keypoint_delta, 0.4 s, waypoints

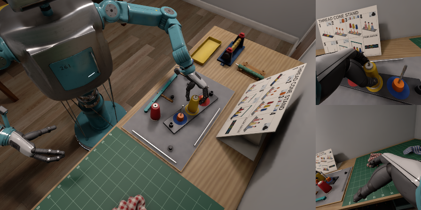R -361 651 269, 75 50 42, 49 0 -87, 96, tips 15 -12 123, 21 106 124, 4 106 125. L 186 757 525, -13 87 -47, -97 0 26, 45, tips 15 -17 124, 21 -77 126, 4 -76 125. Base. Camera 860, 1 84 55, 100 -1 0

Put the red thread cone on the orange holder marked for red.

R500500500 L502490506495498500503499497t500503500i500498500m500497500 B500500500
